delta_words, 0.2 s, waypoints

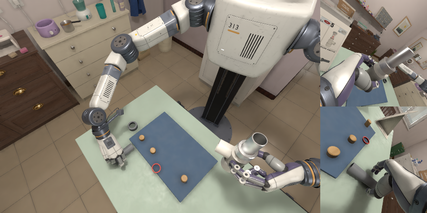R -223 693 202, -15 98 -14, 66 0 -75, 55, tips 15 12 124, 23 81 126, 7 82 126, -10 40 66, -22 39 60. L 207 450 124, -71 23 66, 66 -8 74, 44, tips 11 -17 124, 25 -76 126, 6 -77 126, -10 -42 56, -22 -41 51. Base. Camera 1529, -3 83 56, 100 4 0

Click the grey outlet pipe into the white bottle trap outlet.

R left 1 down 13 near 1 tipaway 0 open 1t500500500i500499500m500500499r499500500l500500500 L right 0 close 15t506460486i498519496m499521493r500500500l501501500 B500500500
